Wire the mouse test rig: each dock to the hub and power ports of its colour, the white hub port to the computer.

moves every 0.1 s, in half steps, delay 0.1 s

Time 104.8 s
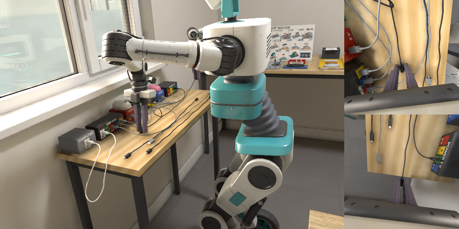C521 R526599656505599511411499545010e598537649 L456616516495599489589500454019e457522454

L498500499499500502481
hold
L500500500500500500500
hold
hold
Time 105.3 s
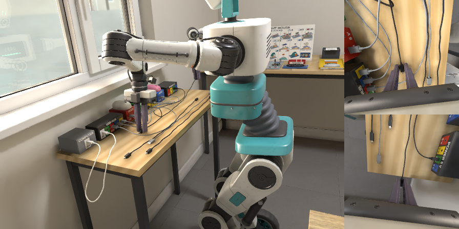C521 R526599656505599511410499545010e598537649 L456616516494599489589500454010e457522454

hold
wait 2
R489500491500486500500 L500474500500506500500
R477502481500470500500 L500450500500516500500
R472502477500464500500 L500448503500526500500
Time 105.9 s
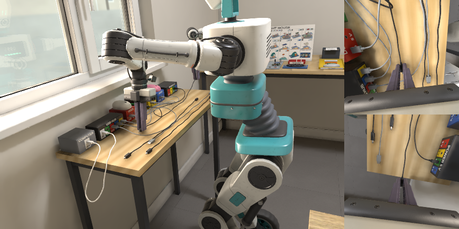C521 R525599655504599511407500538010e598537649 L456612516494599489587500452010e457521453

R472500477500464500500 L499460507500534500500
R475500477500464500500 L499468514500536500500
R475502477500464500500 L500472518498536499500
R474502478500464500500e482494503 L500476526498538499500e502486517
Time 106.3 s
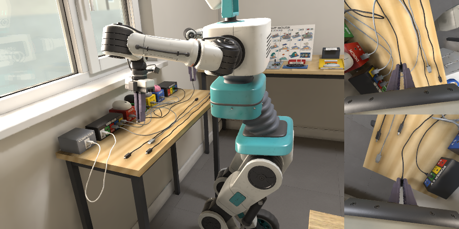C521 R519599649501599512401500511010e593537650 L456604518491599491573500431010e458517452

R472502477500464500500 L500482531500538500500e502488520
R472500477499464502500 L501488534500538500500e499496520
R475502477498464499500 L502492535500538500500e498498524
R475502477500464500500 L501494537502536501500
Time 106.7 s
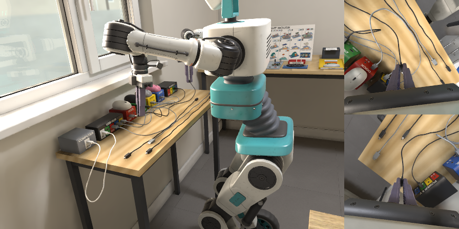C521 R513600645498599512401500484010e589537651 L456600525490599493550499413010e458515456

R475502477500464500500 L501498537502536501500
R473500476500464500500 L501500537500536500500
R472502477500464500500 L501502537500538500500
R474504478500464500500 L501504537500538500500
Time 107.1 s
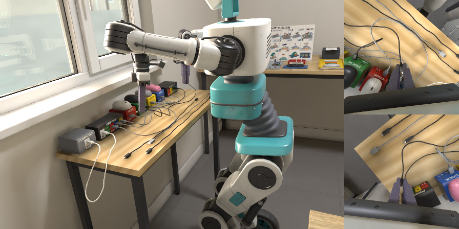C521 R508600640495599511408500461010e584537651 L456600532488599496528500404010e458515462

R474504478499466502500 L501504537502538501500
R474504478499466502500 L501504537503536500500
R474506478500464500500 L499506536501536498500e501504524
R474508478500464500500 L499508536500538500500
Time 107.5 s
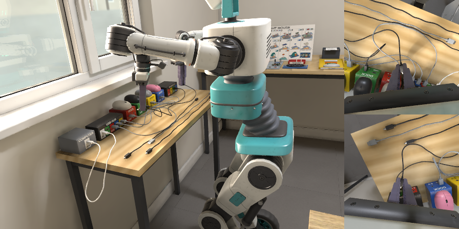C521 R502601635492599509424500435010e580537652 L456601541488599501496500400010e457518467

R474512481500464500500 L498510534500538500500
R476518485500464500500 L496516530500538500500
R478522492500466500500 L493524525502536501500
R480528499500472500500 L488530518502530501500
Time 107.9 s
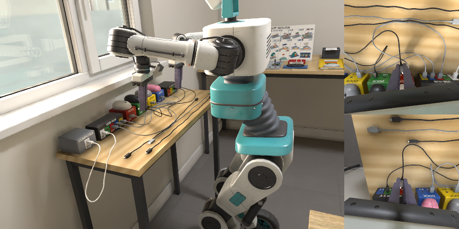C521 R496604631490599506445500417010e574538651 L455604548489599504467500405010e457520472

R479530506502482501500 L483532514500520500500
R478522511502490501500 L477524512500510500500
R477510512 L476512511
R485504509 L484502507
